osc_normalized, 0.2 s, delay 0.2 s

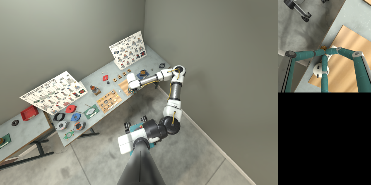R 474 -92 34, 0 0 -100, 95 33 0, 5, tips 0 -7 198, 8 5 198, -9 5 197. Base. Camera 86 -25 1012, 34 -12 -93, -33 -94 0

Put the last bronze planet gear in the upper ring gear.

[0.191, -0.174, 0.114, 0.001, -0.004, -0.090, 0.95, 0.000, 0.005, 0.009, -0.005, -0.004, 0.006, -0.005, -0.001, 0.013, 0.000, 0.000, 0.000]
